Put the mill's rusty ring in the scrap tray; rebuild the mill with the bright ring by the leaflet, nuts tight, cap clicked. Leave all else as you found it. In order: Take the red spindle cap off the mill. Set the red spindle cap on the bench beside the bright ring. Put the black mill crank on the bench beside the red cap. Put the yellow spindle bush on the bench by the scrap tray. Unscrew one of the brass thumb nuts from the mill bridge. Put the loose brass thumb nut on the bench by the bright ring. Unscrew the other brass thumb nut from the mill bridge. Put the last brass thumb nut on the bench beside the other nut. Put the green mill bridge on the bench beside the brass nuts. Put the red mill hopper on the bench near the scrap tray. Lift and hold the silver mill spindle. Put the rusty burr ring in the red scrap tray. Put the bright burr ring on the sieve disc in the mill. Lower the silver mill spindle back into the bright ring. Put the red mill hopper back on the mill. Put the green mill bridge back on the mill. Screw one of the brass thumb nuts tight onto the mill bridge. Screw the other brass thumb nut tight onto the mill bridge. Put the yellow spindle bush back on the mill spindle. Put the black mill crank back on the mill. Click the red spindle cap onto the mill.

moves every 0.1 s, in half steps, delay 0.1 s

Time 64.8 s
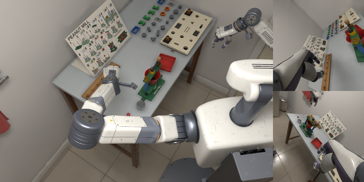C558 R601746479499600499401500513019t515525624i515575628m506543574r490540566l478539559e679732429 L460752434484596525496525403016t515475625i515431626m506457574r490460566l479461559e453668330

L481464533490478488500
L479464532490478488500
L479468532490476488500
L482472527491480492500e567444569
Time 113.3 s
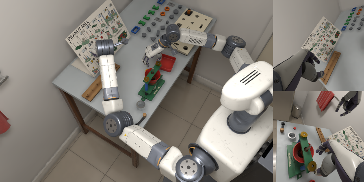C558 R511769469500600500402500479049t503509623i524573625m507573625r490540566l479539559e613735466 L449737453500600500544500410016t515475625i515431626m506457574r490460566l479461559e470728359

R501498476t514515501
R511498476t518513501
R523500480t519506501
R530502492t517497501
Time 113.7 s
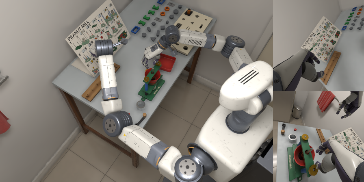C558 R510768466500600500402500478026t511532622i524573625m507573625r490540566l479539559e613735466 L448738453500600500544500410016t515475625i515431626m506457574r490460566l479461559e470728359

R532504505t510491502
R527506516t504487503
R518506520t498484503
R510504519t493484502
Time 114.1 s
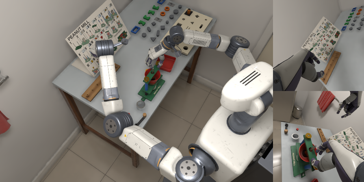C558 R515768466500600500402500479029t528530623i524573625m507573625r490540566l479539559e618735466 L449737452500600500544500410016t515475625i515431626m506457574r490460566l479461559e470728359

R505504513t490487501
Rt489493501
Rt491498500
Rt492501500
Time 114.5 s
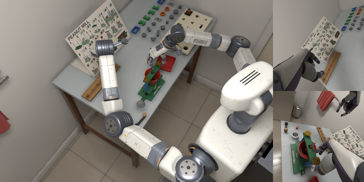C558 R517769468500600500402500480045t519513625i524573625m507573625r490540566l479539559e619735466 L449737453500600500544500410016t515475625i515431626m506457574r490460566l479461559e470728359

Rt494504500
Rt496505500
R497500504t498507499
R490500510t499507499
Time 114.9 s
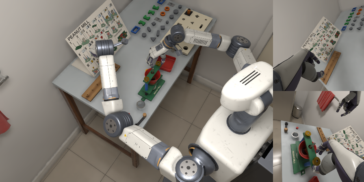C558 R517769468500600500402500480044t513514625i524573625m507573625r490540566l479539559e619735466 L449737452500600500544500410016t515475625i515431626m506457574r490460566l479461559e470728359

R483498511t499508499
R476498505t500509499
R472498498t501511499
R469498490t503513499
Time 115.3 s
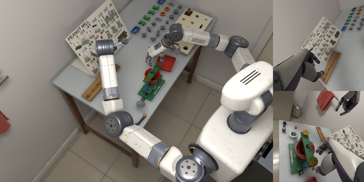C558 R514769470500600500402500480046t510512624i524573625m507573625r490540566l479539559e617735466 L449737453500600500544500410016t515475625i515431626m506457574r490460566l479461559e470728359

R473498482t506515499
R481498476t509515499
R492498472t512513499
R505500477t513507500
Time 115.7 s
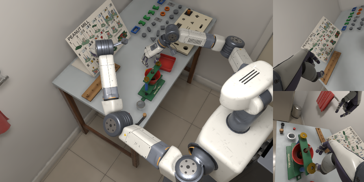C558 R509769468500600500402500479032t508526623i524573625m507573625r490540566l479539559e612736466 L449738453500600500544500410016t515475625i515431626m506457574r490460566l479461559e470728359

R517502485t510500501
R524502495t506495501
R526502501t502491502
R527504508t499488502
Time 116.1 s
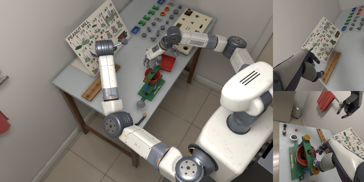C558 R512768465500600500402500479024t522534622i524573625m507573625r490540566l479539559e615736466 L449737452500600500544500410016t515475625i515431626m506457574r490460566l479461559e470728359

R523504515t496485503
R518504522t492482503
R509504526t490483502
R499504526t488487501
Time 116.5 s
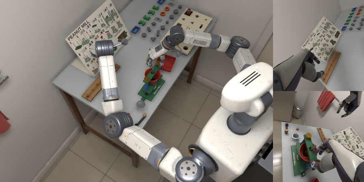C558 R516768466500600500402500479037t525521625i524573625m507573625r490540566l479539559e618736466 L449737452500600500544500410016t515475625i515431626m506457574r490460566l479461559e470728359

R486502519t487495499e487492503
R476498507t491501499
R474498499t495505499
R475498491t499508500
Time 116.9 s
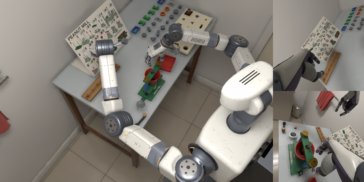C558 R513769470500600500402500480050t510509624i524573625m507573625r490540566l479539559e617735467 L449737453500600500544500410016t515475625i515431626m506457574r490460566l479461559e470728359

R478498487t503511500
R483500482t506514500
R491500476t510516500
R502498472t514515500
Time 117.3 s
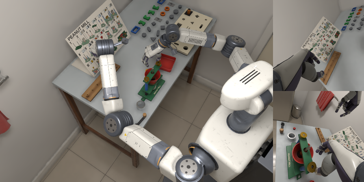C558 R510769469500600500402500479045t502514623i524573625m507573625r490540566l479539559e613735467 L449737453500600500544500410016t515475625i515431626m506457574r490460566l479461559e470728359

R512500474t517511501
R524502483t518503501
R532504494t514496502
R531504507t508490502
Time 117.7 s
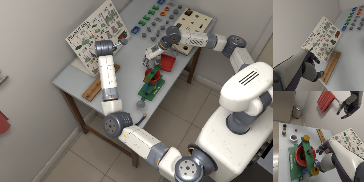C558 R512768465500600500402500479024t518534622i524573625m507573625r490540566l479539559e614735467 L448737452500600500544500410016t515475625i515431626m506457574r490460566l479461559e470728359

R525506516t502487503
R518506522t497485503
R508504522t495485503
R499502522t489488501
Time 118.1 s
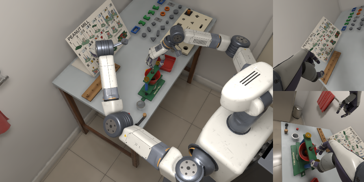C558 R516768467500600500402500479035t529524624i524573625m507573625r490540566l479539559e619735466 L449737452500600500544500410016t515475625i515431626m506457574r490460566l479461559e470728359

R488502518t487493500
R479502512t486498500
R473502504t488505499
R471500494t491510499
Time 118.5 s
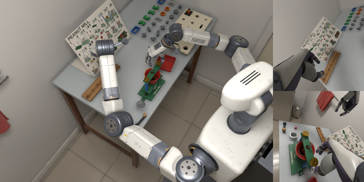C558 R514768470500600500402500480052t517506625i524573625m507573625r490540566l479539559e617735467 L449737453500600500544500410016t515475625i515431626m506457574r490460566l479461559e470728359

R474500486t496515499
R482500480t502518500
R490498478t508519500
R501498474t513517500
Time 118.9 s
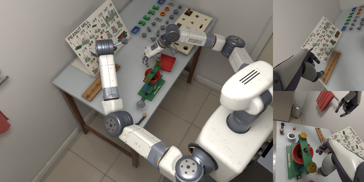C558 R510768469500600500402500479044t501514623i524573625m507573625r490540566l479539559e613735467 L449738453500600500544500410016t515475625i515431626m506457574r490460566l479461559e470728359

R513500476t516512500
R525502487t514502501
R529504500t509496501
R529504510t504492502
